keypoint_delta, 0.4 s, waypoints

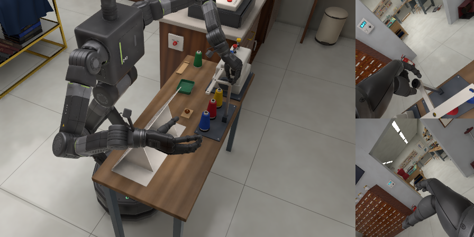R 52 754 696, 79 7 61, 61 -6 -79, 96, tips 15 -12 123, 21 106 124, 4 106 125, -13 107 122, -28 104 102. L 286 950 1204, 4 100 -1, -86 4 51, 9, tips -1 -30 125, 32 -61 126, 7 -45 69, -10 -42 62, -22 -41 56. Base. Camera 1240, 2 71 70, 100 -3 0

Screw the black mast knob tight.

R500500500 L500500500494500504506500496t518503499i483497499m500500499r500500500l500500500 B500500500
